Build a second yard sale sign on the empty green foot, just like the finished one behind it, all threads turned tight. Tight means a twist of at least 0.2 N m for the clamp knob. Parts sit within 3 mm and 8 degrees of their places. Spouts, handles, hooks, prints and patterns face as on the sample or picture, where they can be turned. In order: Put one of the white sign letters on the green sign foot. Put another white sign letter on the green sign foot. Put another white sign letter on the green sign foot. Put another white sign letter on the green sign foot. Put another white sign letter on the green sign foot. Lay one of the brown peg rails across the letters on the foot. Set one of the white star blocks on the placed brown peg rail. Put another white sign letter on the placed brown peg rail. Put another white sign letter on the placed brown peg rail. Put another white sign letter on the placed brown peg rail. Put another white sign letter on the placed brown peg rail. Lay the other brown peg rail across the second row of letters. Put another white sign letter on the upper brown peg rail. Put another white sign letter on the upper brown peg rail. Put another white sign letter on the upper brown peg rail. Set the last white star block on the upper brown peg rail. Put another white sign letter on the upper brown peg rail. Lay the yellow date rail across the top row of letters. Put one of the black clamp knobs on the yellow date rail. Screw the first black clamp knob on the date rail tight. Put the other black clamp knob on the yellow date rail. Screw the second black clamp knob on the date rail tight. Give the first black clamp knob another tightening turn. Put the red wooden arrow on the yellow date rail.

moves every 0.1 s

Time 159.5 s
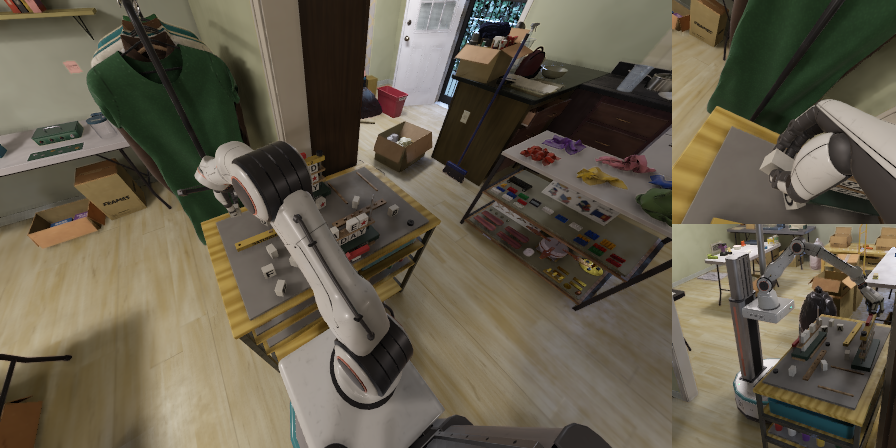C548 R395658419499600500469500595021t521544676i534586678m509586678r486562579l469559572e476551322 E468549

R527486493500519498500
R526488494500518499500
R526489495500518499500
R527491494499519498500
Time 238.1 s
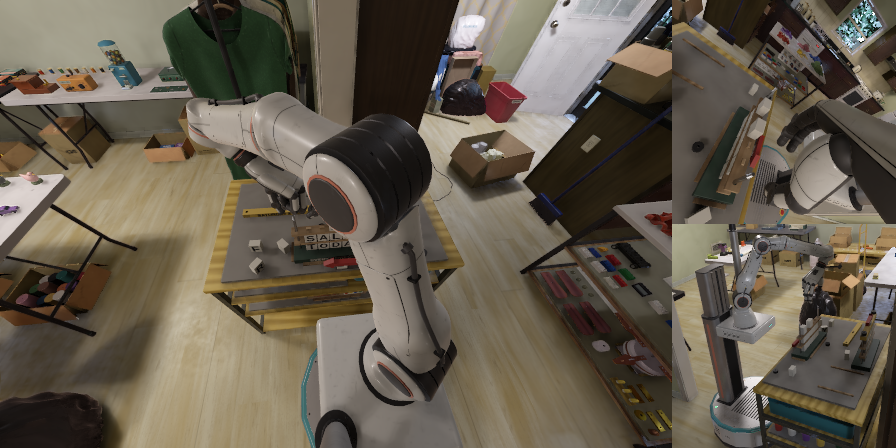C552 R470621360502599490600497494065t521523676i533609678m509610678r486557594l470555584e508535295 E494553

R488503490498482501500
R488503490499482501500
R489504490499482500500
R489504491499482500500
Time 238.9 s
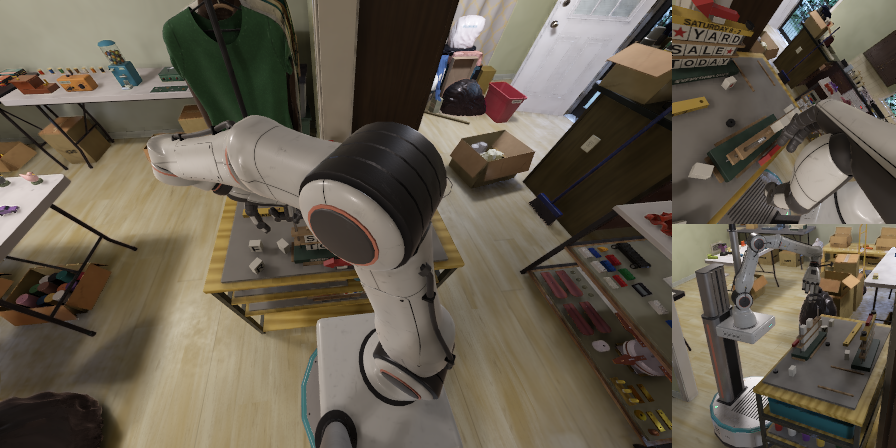C552 R459626353510599489588497548065t521523676i533609678m509610678r486557594l470555584e508533286 E494553

R490507492499482500500
R489507493499483500500
R489507494499483499500
R489507494499482499500
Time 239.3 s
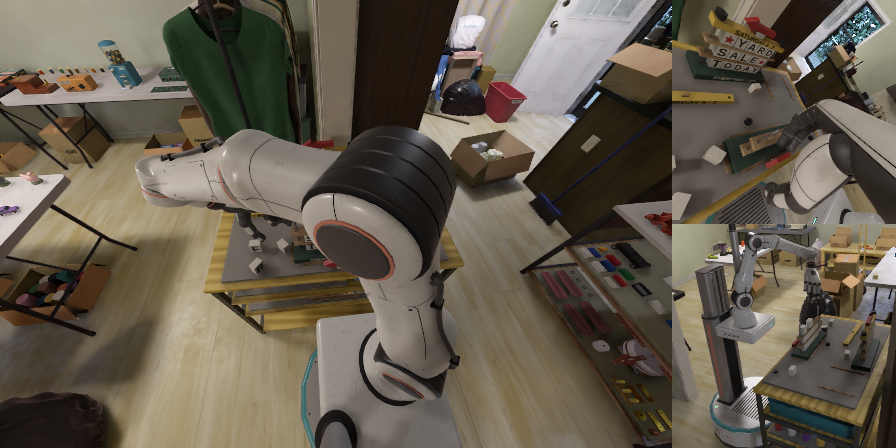C552 R454629350515598490571496570065t521523676i533609678m509610678r486557594l470555584e509532283 E494553

R490508494499482500500
R490508494499482500500
R489508495499482500500
R489508495499482499500
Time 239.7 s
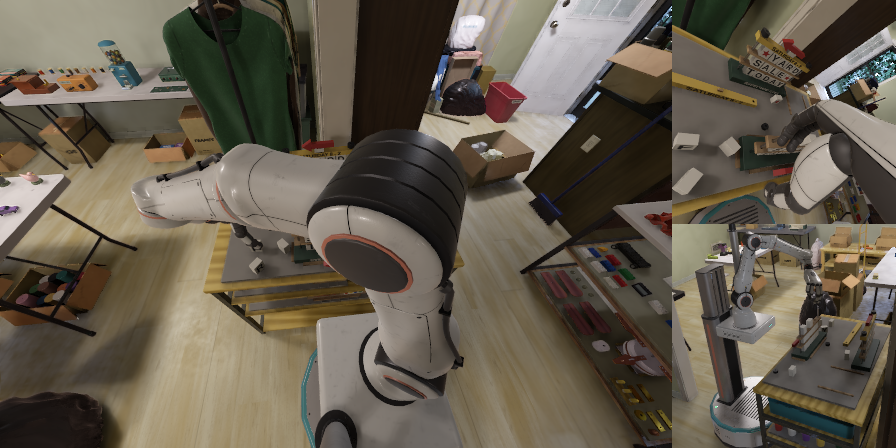C552 R449633348519598493549497587065t521523676i533609678m509610678r486557594l470555584e511531281 E494553

R490509496499483499500
R490510496499482500500
R490510496499482500500
R490510495499482499500
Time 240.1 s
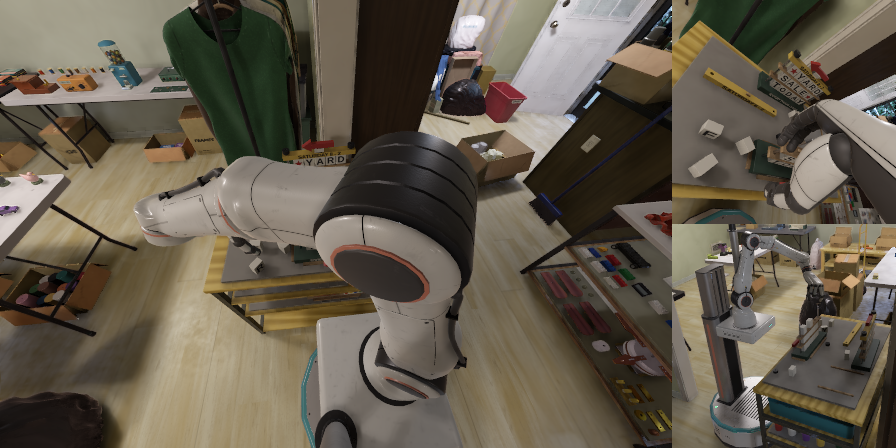C552 R444638346523597497523497597065t521523676i533609678m509610678r486557594l470555584e512530279 E494553

R490510496500482499500
R490510496500482500500
R491510496500483500500
R490511496500483499500
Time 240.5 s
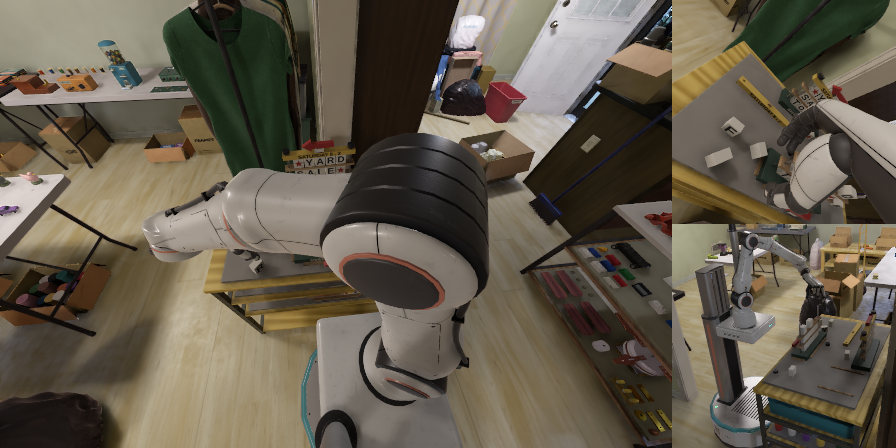C552 R439643345525597503496498600065t521523676i533609678m509610678r486557594l470555584e513530278 E494553

R490512496500482499500
R490512496499482499500
R491512496499482499500
R491512497500482500500
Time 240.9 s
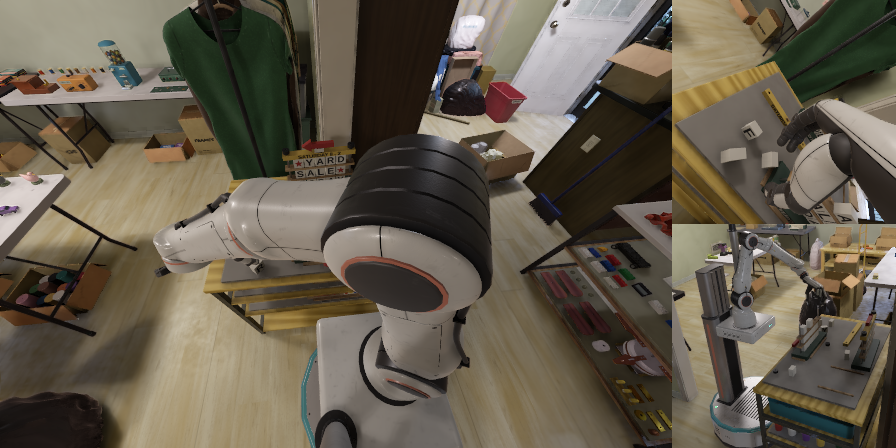C552 R434648344527596510468499595065t521523676i533609678m509610678r486557594l470555584e513530277 E494553

R491512496500482500500
R490512497500483500500
R490513497501483499500
R491514497501482499500
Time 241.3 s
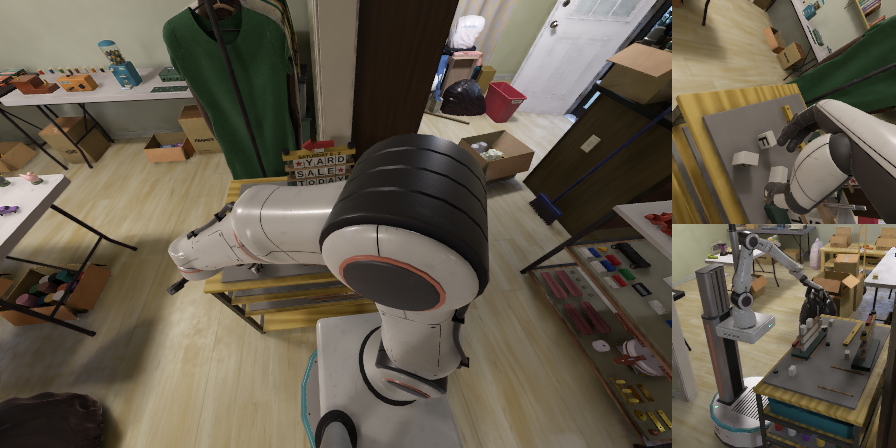C552 R430653343526595517447499585065t521523676i533609678m509610678r486557594l470555584e512530278 E494553

R492516496501482500500
R492516497500483500500
R492517498500483500500
R493518500501484500500
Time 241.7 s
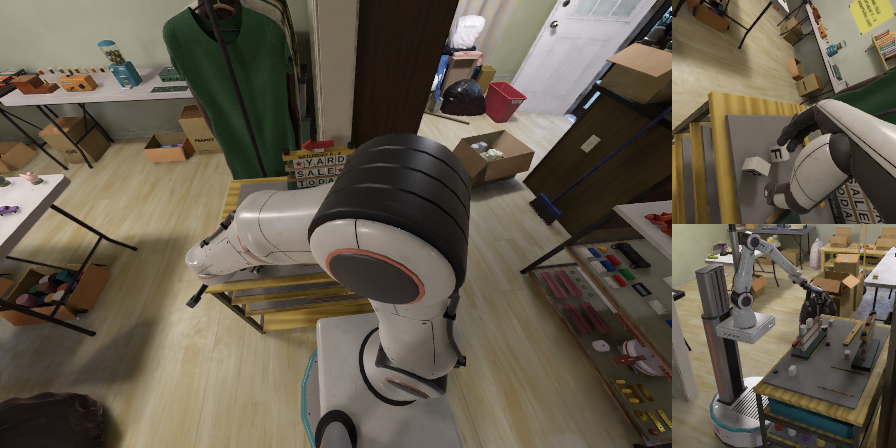C552 R424661342522594526423500564065t521523676i533609678m509610678r486557594l470555584e510531279 E494553

R498519501501488500500
R500516501500493500500
R501509501
R501502501500499501500
